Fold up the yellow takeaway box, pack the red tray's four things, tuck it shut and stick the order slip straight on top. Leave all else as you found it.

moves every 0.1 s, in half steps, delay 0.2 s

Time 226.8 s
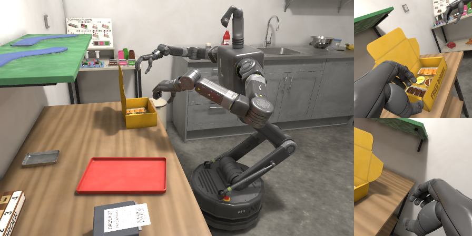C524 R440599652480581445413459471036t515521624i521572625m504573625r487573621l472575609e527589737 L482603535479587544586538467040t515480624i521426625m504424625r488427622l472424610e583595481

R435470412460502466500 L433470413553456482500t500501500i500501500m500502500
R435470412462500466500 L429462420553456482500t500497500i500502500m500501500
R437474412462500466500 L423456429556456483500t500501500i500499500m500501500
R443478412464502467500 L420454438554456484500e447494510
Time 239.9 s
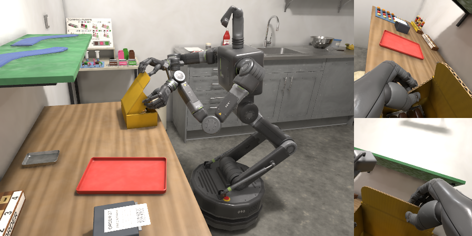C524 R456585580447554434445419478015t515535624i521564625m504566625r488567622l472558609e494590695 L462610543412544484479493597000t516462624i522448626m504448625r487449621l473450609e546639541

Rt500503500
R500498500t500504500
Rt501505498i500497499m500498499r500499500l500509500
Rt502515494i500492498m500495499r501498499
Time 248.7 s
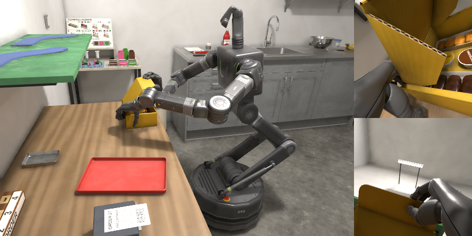C524 R460595580435472429529405511000t517547622i522561625m504558624r487556621l473558609e504619687 L441633535479597515581526447063t515492625i521414625m504415625r488414622l473412609e546600497

R534524513510500473500 Li500501500
R536532512510500473500t498515493i498481492l501500500
R531536511511500475500t498512494i498482492m500496498
R527534510509498477500t499516492i498482492r501497499
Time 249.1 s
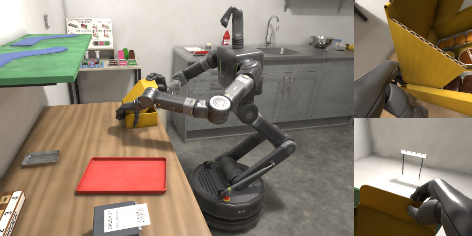C524 R465599582432488428512401505000t516547622i522560625m504558624r487556621l473558609e509623693 L442633535479597515581526447063t515492625i521414625m504415625r488414622l473412609e546600497

R521532510508500480500t500520490i498482492m500495497r501496499l499500500
R516528509506500482500
R510518506504500489500i500484493
Rr501494498l501499500 Li500501500
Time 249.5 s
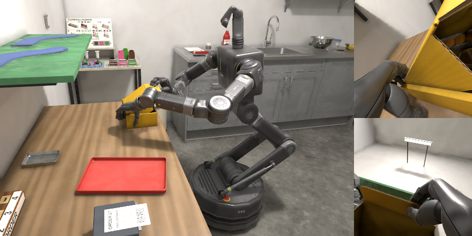C524 R471606584431503428497400498000t515545623i519558624m504558623r488558622l473558609e513625697 L442633535479597515581526447063t515492625i521414625m504415625r488414622l473412609e546600498

hold
hold
Rt501513494i499490496m500497499r500496499
Rt500502499i499498499m500499500r500499500l499500500
Rt500499500i500501500m500501500r500501500l499501500
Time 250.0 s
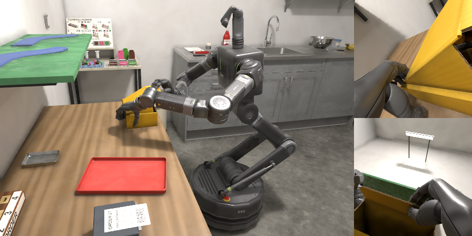C524 R471608584431507428494400497000t515544623i521558624m504558624r488558622l473558609e513625698 L442633535479597515581526447062t515492625i521415625m504415625r488414622l473412609e546600498

Rt500499500i500502500m500502500r500502500l500502500
Rt500499500i500502500m500502500r500502500l500503500
R498498500
hold
hold
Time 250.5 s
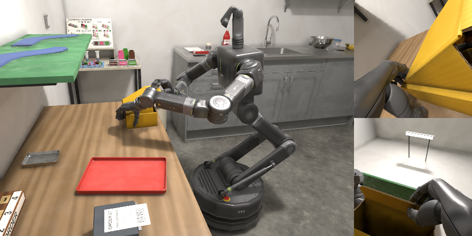C524 R471608584431507428493400497003t515543623i521561624m504561624r488561622l473561609e513625698 L441633535479597515581526447062t515492625i521415625m504415625r488414622l473412609e546600498

R512496506501500496500r500500499e499494506
R536492512506500482500i500499500e509496521
R555486516513502466500m500500499e512498526
R559482505523508456500e501498504 Li500499500
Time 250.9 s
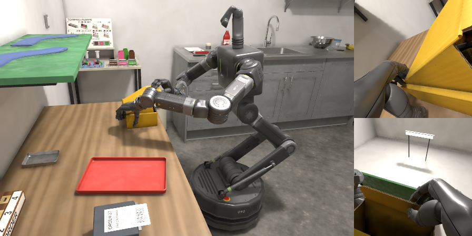C524 R473608585432511428489401496003t515543623i521561624m504561624r488561622l473561609e513625699 L441633535479597514581526447062t515492625i521415625m504415625r488414622l473412609e546599498

R552480492528512451500e477490472
R542478476535516445500i500499500e453482429
R533480464540518440500i500497500m500498501e437474385
R531480454545520437500t500494500i500498500l500501500e434466345
